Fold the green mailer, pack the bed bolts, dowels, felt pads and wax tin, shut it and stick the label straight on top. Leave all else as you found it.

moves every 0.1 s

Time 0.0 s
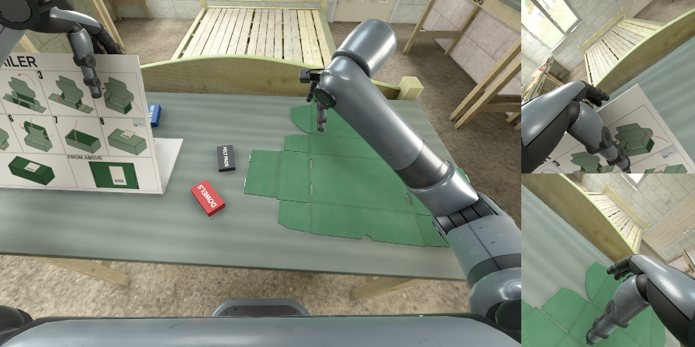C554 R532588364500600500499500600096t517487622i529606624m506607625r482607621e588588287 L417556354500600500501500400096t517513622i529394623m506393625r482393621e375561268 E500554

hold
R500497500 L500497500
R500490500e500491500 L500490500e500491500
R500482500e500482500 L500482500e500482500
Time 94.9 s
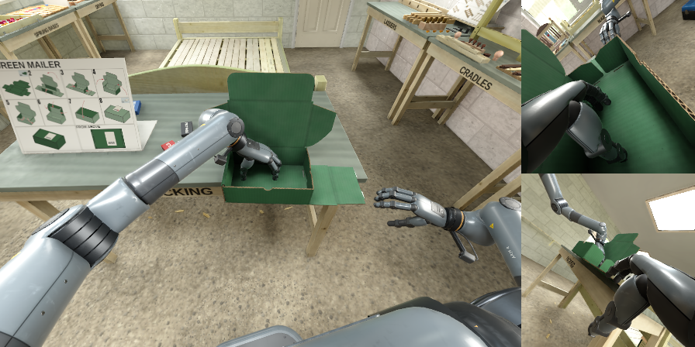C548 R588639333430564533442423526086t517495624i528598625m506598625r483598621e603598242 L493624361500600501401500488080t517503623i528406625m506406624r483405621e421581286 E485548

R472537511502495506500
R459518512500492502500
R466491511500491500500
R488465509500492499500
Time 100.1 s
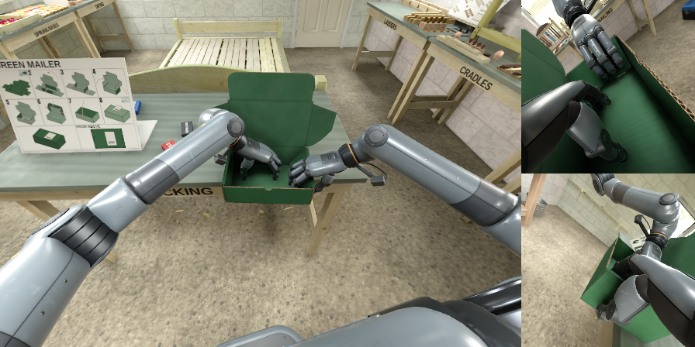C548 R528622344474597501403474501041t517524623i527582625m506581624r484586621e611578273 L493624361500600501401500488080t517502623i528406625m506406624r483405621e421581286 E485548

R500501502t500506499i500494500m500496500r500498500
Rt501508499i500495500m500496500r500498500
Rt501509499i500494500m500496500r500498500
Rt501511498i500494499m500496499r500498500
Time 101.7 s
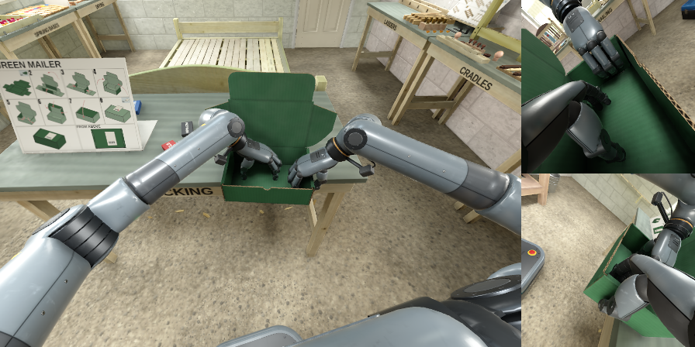C548 R529622345505600500400505502021t517532623i526570624m506570624r485574621e610571282 L493624361500600502401500488080t515501623i528405625m506405624r483405621e421581287 E485548

R501509503t502523491
Rt502525490r500497500
Rt502526489i499489498r500498500
hold
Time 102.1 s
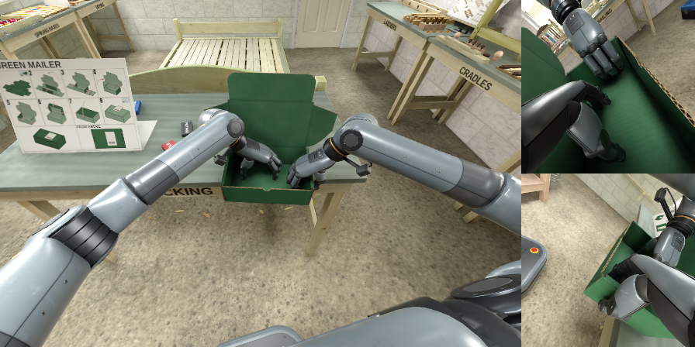C548 R529623345507600500400507502021t517532623i526569623m506569623r485571620e609571283 L493624361500600502401501488080t514502623i528406625m506405623r483405621e421581287 E485548

Rr500497500
hold
hold
R503507502499500503500r500497500
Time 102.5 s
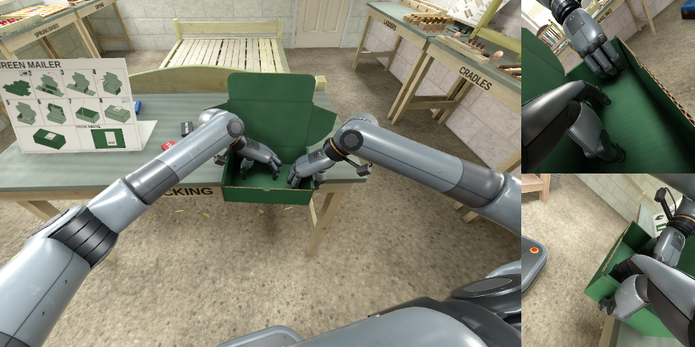C548 R529623345507600500400507502019t517533623i525568623m506569623r486568620e609571283 L493624361500600502401501488080t514502623i528406625m506405623r483405621e421581287 E485548

R505507502500500510500
R506507503500500515500
R506507503499500517500t503525489i499488497m500493499r500496499
R506506503499500517500
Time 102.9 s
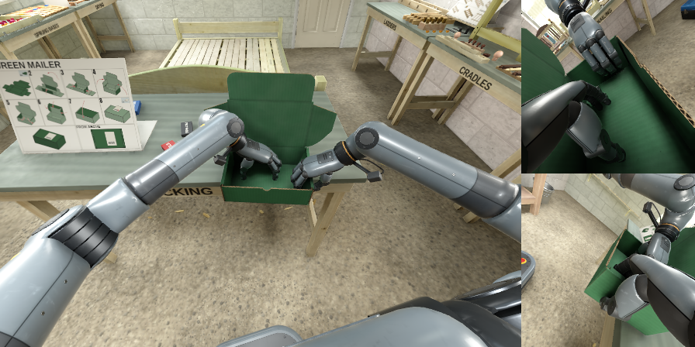C548 R530623345486599501401486502013t517538621i525568623m506568623r486567621e611574276 L493624361500600502401500488080t514502623i528406625m506405623r483405621e421581287 E485548

R505506503500500517500t503521491i499488497m500493499r500495499
R503504503497499513500e497513493
R502502504491498507500t502517493i499489497m500494498r500496499e495506507
R501501504488496503500m500493498r500495499
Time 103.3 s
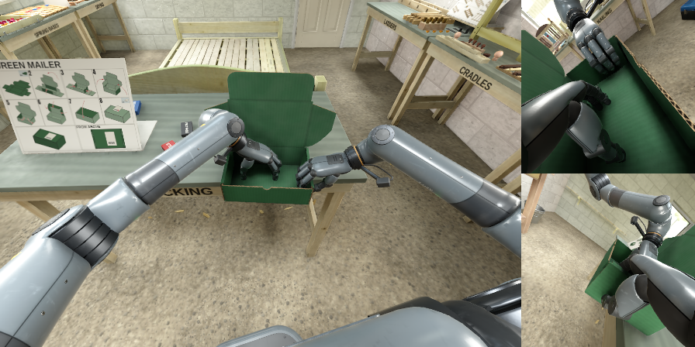C548 R531623345469595498405469502008t517541620i525566623m506566623r486566621e610579273 L493624361500600502401500488081t514502623i528406625m506405624r483405621e421581287 E485548

R501500505487496503500t503517493
R502499505486496503500t503518493i499488497
R502498505485496503500
R501499504489496503500t504520492i499488497r500497499
